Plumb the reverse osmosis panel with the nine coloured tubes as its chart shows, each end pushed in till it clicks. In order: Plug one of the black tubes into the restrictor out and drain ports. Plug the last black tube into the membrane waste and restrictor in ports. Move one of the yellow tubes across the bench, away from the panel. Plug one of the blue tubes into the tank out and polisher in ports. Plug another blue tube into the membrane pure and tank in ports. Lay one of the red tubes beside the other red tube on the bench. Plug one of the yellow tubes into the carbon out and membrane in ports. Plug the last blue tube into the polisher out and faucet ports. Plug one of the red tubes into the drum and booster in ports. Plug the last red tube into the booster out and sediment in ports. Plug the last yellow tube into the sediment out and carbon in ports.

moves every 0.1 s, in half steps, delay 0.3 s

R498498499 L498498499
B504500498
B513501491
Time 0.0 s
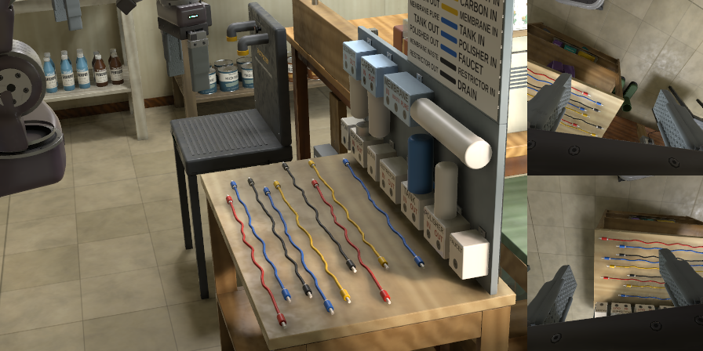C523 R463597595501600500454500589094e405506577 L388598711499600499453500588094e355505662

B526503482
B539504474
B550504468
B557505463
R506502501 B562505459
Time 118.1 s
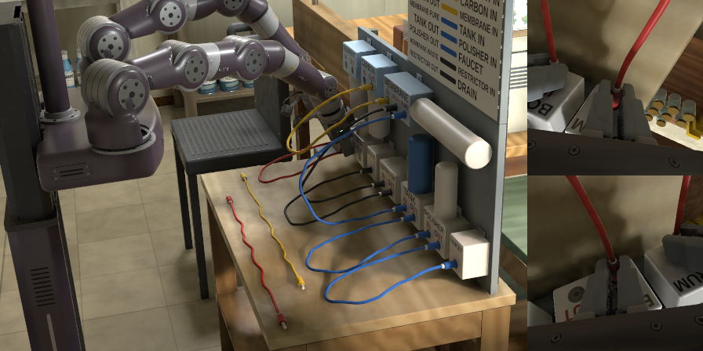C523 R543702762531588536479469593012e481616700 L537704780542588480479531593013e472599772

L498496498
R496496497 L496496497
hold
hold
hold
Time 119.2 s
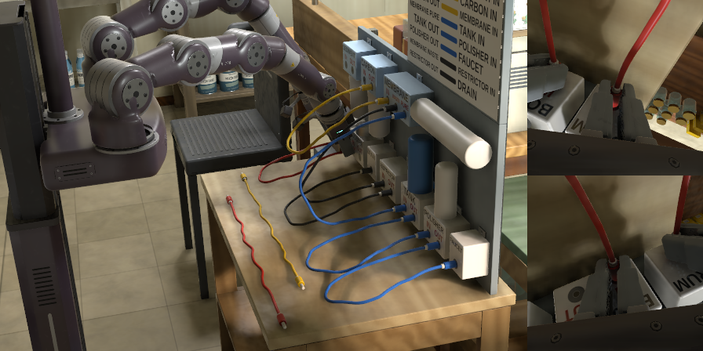C523 R543702762532588536479469593022e481615700 L537704780543588480479531593023e472598772

R476454477498502500500 L474458505504494501500
R455432462496510499500 L464442505508484502500
R431430451492518500500 L463448500510474502500
R417438446488522499500 L464462495513468505500
R415442447484524499500e447404501 L467470493515466507500e494472478
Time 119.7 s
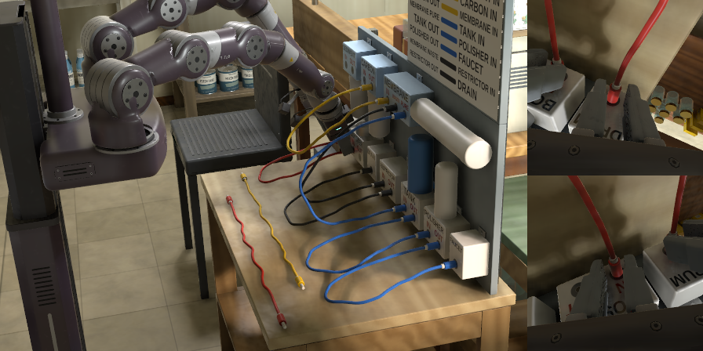C523 R540696759533588535480470593022e479601700 L534698781543589483476529592023e469589771

R417444448484526499500 L467476493513466507500
R417442448484528499500 L462480488513464505500
R415444445484528499500 L455486482513464507500
R415446437485528501500 L448492477511464506500
R422454426485528501500 L443500472509464506500
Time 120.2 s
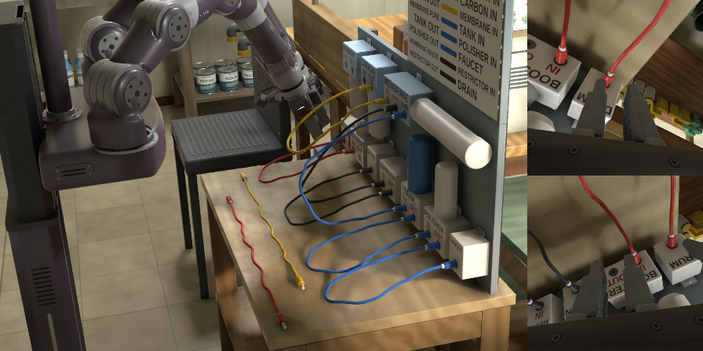C523 R522682748538590521497479598022e468580699 L527690781542591503452519586023e466579764

R430466414485530501500 L438508466507462506500
R443480400487532501500 L432514463505462505500
R458494391491532502500 L427520458505462505500
R471508386494530501500 L424524451503462505500
R483518386496530501500 L424526445503464505500
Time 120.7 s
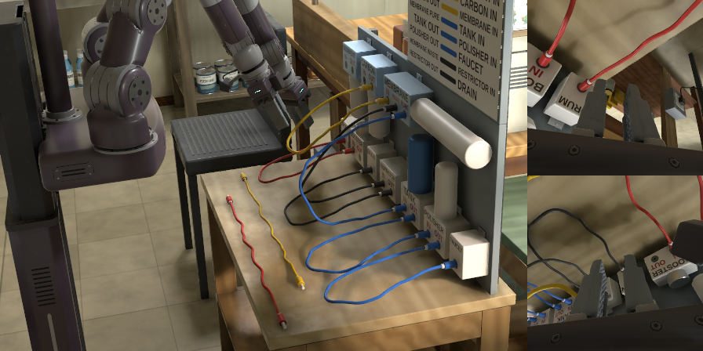C523 R502670732541591501521490597022e453564694 L514689775533591524426509567023e462575753

R490524383496528501500 L421526440501464504500
R493526386496528501500 L419524436501462504500
R493526388498526502500e521502468 L420520432501462504500e479512443
R493526386498526502500e525504468 L420516426501464504500e474512441
R493526386498526502500e518504481 L421512420499466504500e468510440
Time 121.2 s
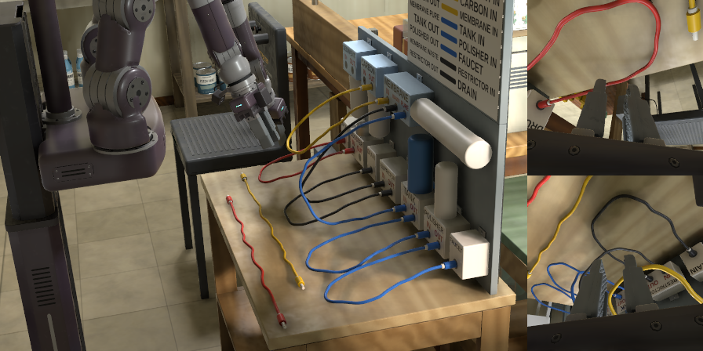C523 R495673703538591486546494589022e451560684 L495695762520591535408505539023e459577740

R493524388498526502500e522504484 L424508416499466504500e474506439
R493524388498526502500e526504483 L429510411497468504500e476508438
R493526388498526500500e526506481 L437516409497472504500e483514437
R493528388498526500500 L455522415497478504500
R493528388498526502500 L475526427497486504500
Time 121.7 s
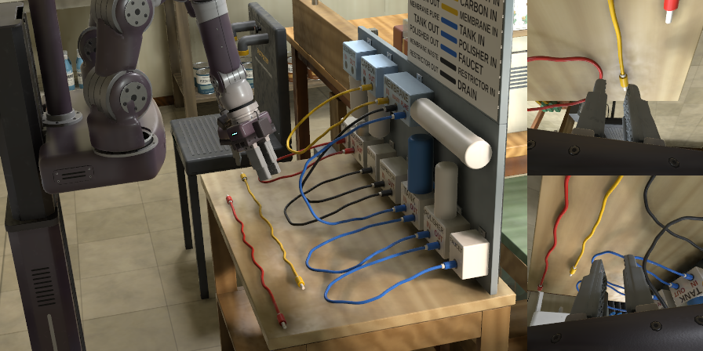C523 R493680672532592476567497574022e460561673 L473699741504591541400502505023e450580721

R495526389498526502500 L490524449497492504500
R495528391496526499500 L497514475
R498528393496526499500
R498528393496526499500
R500530394498526502500
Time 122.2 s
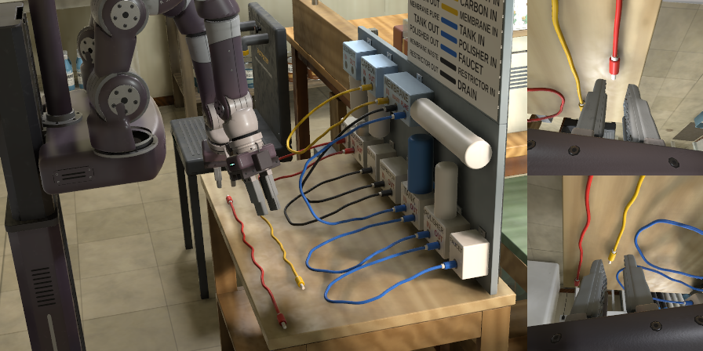C523 R492688643524592469582498557022e465568656 L465704723496591541400500490023e450585709

R502532394498526502500
R504534395498524500500
R504532395498524500500
R506530403498522500500
R512526423496520499500
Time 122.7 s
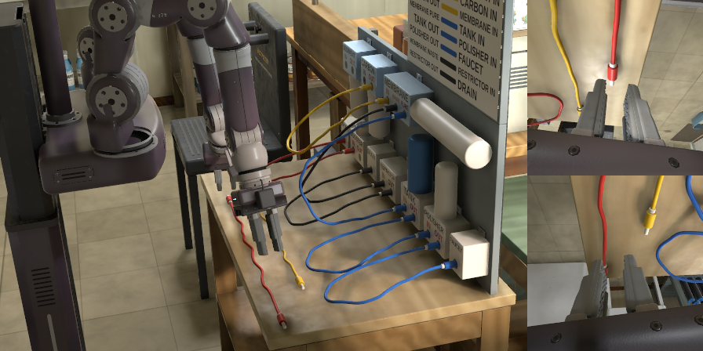C523 R492697615515592463593500537022e470577637 L465704723496591540400500490023e450585709

R513520450496514499500
R507508477
hold
hold
hold
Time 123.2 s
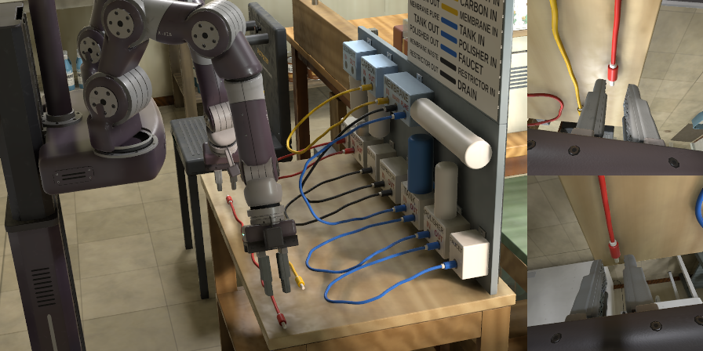C523 R495704595508592461598500522022e474584625 L465704723496591540400500490023e450585709

hold
hold
R499496504 L497500504
R499496504
L497498504
hold
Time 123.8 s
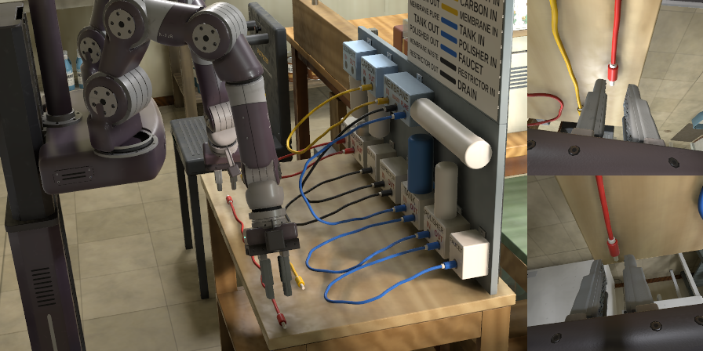C523 R495704595509591460598500522022e474584626 L465705723496591540400500490023e450585709

hold
R498522491 L502518509500490498500
R499544485502502500500 L505538515500482498500
R499550487 L505546513500482500500
R499540496 L503542507498490500500
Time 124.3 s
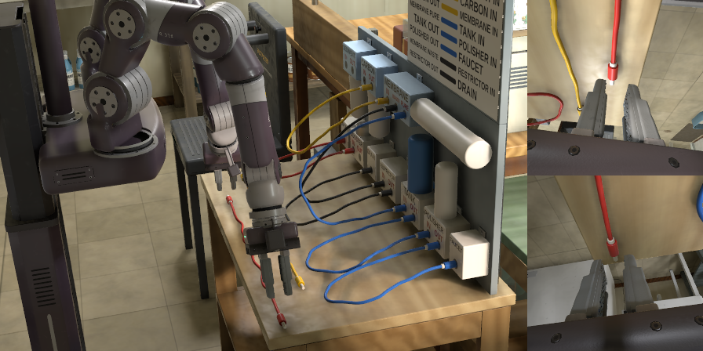C523 R495706595509591460598500522022e474586625 L465706724495591540401500488023e451586710

R498526502 L500532502
R498512502 L498518502
R498504502 L498508502500500498500
hold
hold
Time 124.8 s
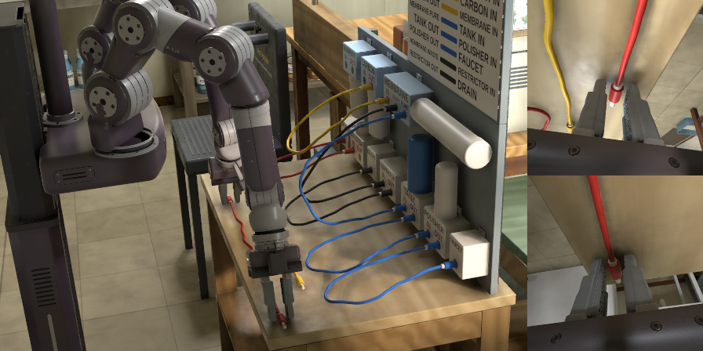C523 R495715593508592461598500521022e476595623 L466715726491591539402500479023e455595710

R498500502500500500478 L498500502500500500478
hold
hold
hold
hold
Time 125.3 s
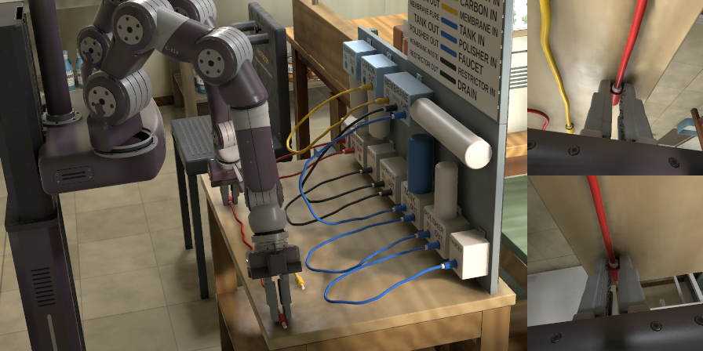C523 R495715593508592461598500521012e475595623 L466716726492591540402500479013e455596710

hold
R494466517500498502500 L497466514
R493432533500496502500e470440535 L497432526498504500500e489468512
R495404542500490500500 L498406530498510500500
R498394540502484500500 L501394527500516500500
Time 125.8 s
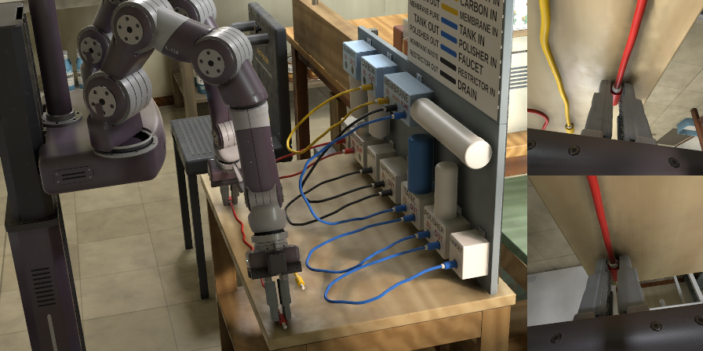C523 R495713594508592461598500521012e475593624 L466714726492591540402500479012e454593711

R500392539502480500500 L505388524502520500500
R504396540500478500500 L512392523504522501500
R504412556500474500500 L524406540502528500500
R504428578502470500500 L535422558502532502500
R503450601502468498500 L536448561502530500500
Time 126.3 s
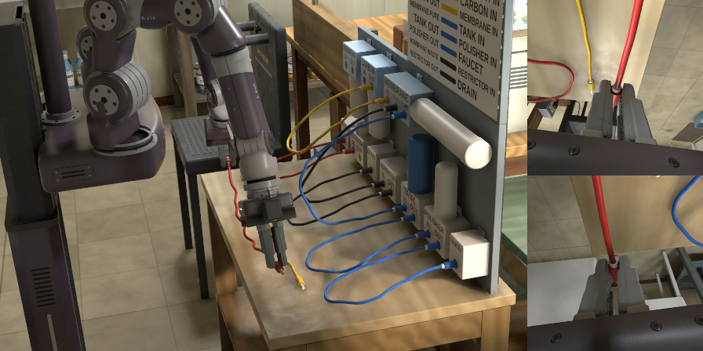C523 R495687604515591462594499535012e464569634 L467687732499592540400501494012e444570720

R503470611504466499500 L534470554502526500500
R502480615505464497500 L529482547502522498500
R502482615505464497500 L529482545502520498500
R500480616507464497500 L531478547502522498500
R498480618507464497500 L536472555502526500500
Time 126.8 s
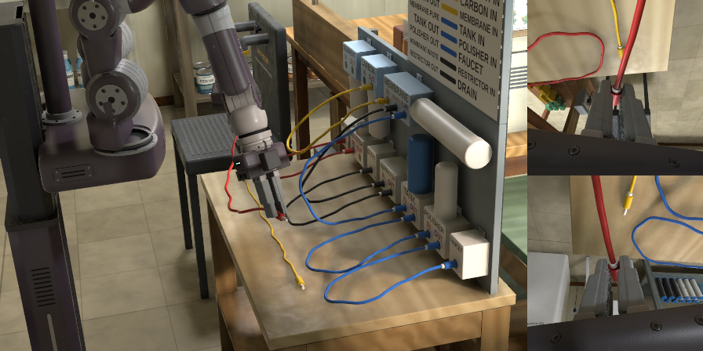C523 R496675626525591468582498558012e456559644 L475676745506592539401500517012e440561728

R498480618505466497500 L534466552502530500500
R496480618504468499500 L530462549502530498500
R496478616506470499500 L525456544502528498500
R496476616506470499500 L522450539500526500500
R492476617504472499500 L518444532500528500500
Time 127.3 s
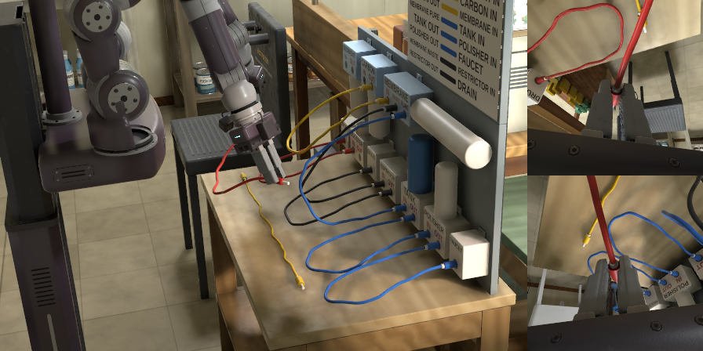C523 R496670659536591481558494581012e448555658 L485668759516592536409500541012e438557737

R490476616504474499500 L513446525502526500500
R490474616506474499500 L507464516502516500500
R490474614506476499500 L503484507
R492476615504476499500 L505480505500508500500
R496480616504474501500 L511462508500516498500
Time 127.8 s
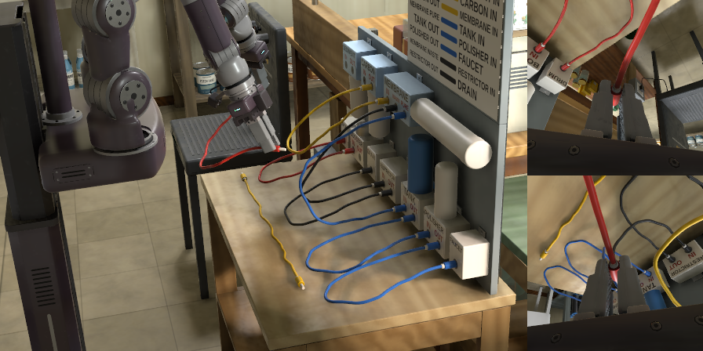C523 R495665687540591492539491592012e446552667 L489657766524592532419500559012e433550741

R504490615504472501500 L520452512500526500500
R516502616506472499500 L532448513500532500500
R535516607506474499500 L547456508500536500500
R549530598506474499500 L558464504502536500500
R562544583504474499500e555552557 L566476500502536500500e513502505
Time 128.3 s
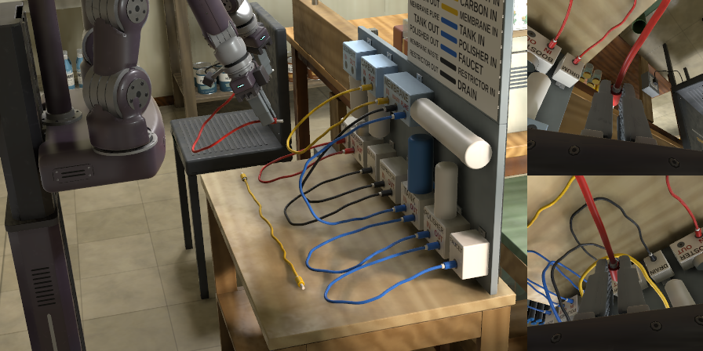C523 R495661719541591505515488598012e447554681 L494647769529592527431500573012e429544743

R571554570504476499500 L567484494500534498500
R575560561506478499500 L557492492500528498500
R576560555506480499500 L547496491500524500500
R575560551504480499500 L545496491500522500500
R574560546505480497500 L549500492500522498500
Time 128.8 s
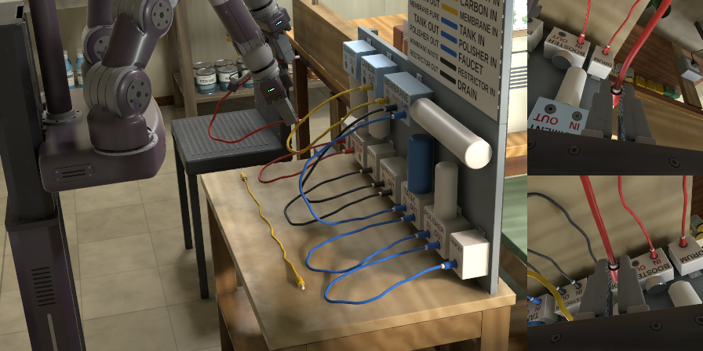C523 R512673740538591515494486599012e461568695 L510642770536592518456500590012e435546746

R571564533505484497500 L556508496500524498500
R564568518504488499500 L560518498500524498500
R553572499 L547526502500516500500
R546568487 L531532507
R537548487 L531524509500502498500
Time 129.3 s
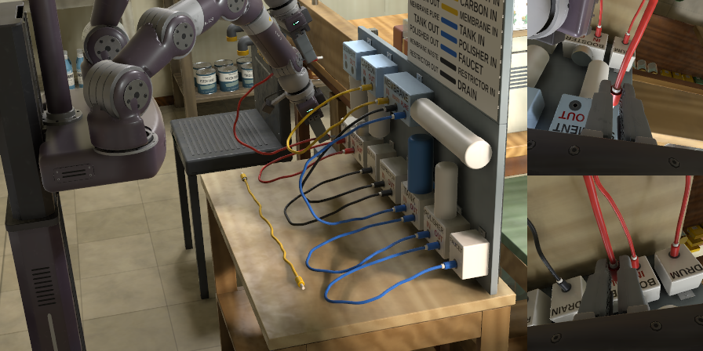C523 R528689750535591522481484597012e472586700 L522643769538592511473500596012e443550748

R529524496 L535514509
R519508498 L525504505
hold
L498498498
hold
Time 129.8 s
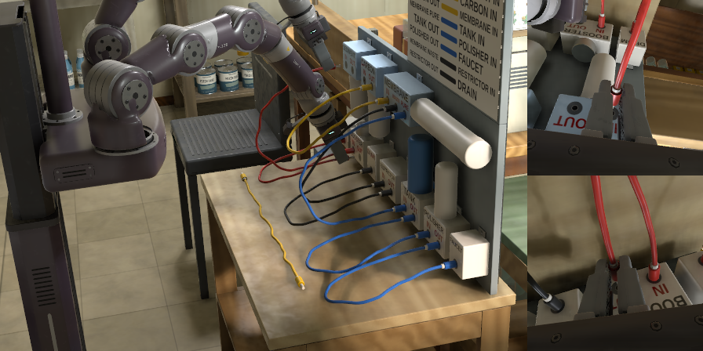C523 R539702749535591524479483596012e480603700 L533650771539592508479500598012e454558751

hold
hold
L499498496
hold
R497498495
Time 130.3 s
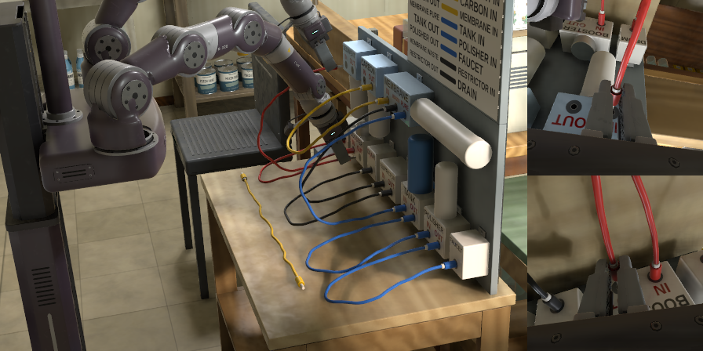C523 R539702749536590524479483596012e480603700 L533650771539592508478500598012e454558751

hold
R498498498
hold
hold
hold
hold
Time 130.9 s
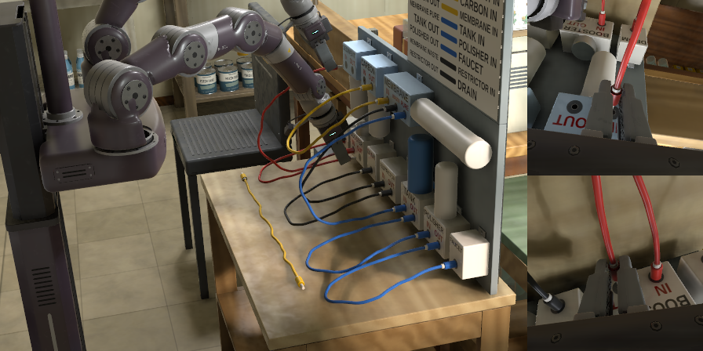C523 R539702749535590524479483596012e480603700 L533650771539592508478500598012e454558751

hold
R501498496 L500496500500498500500
R503496496500498500500 L501496504
R505496497 L505496505
R504498499 L508496502
R508498500 L510496500
R514496501 L512498501
R518496502 L516498501
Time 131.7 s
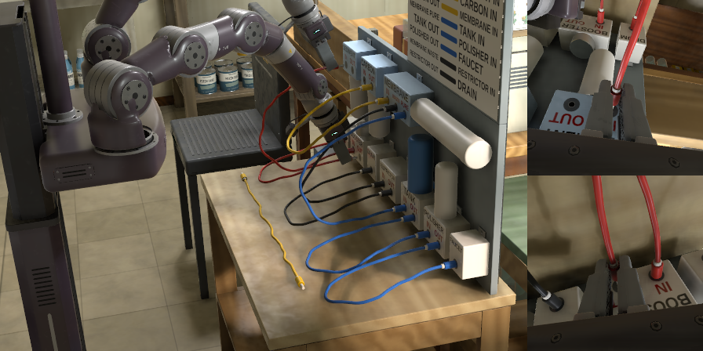C523 R540702748535591524478483596012e481604699 L534650772539592509478500597012e454559751

R518498502 L520498502
R525498505 L528498504
R533498507 L532498505
R531498507 L534496505
R535498507 L538496506
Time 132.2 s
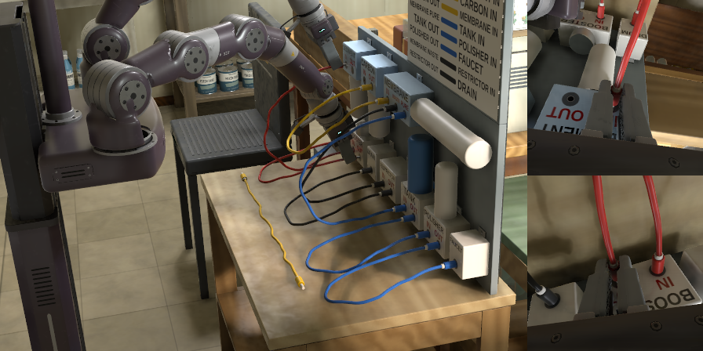C523 R543702749534591523478484596012e482607699 L537650773538592509477500597012e457561752

R527498506 L530498504
L526498503
R514498503 L514498501
R502498500 L502498498
R498498500 L500498498
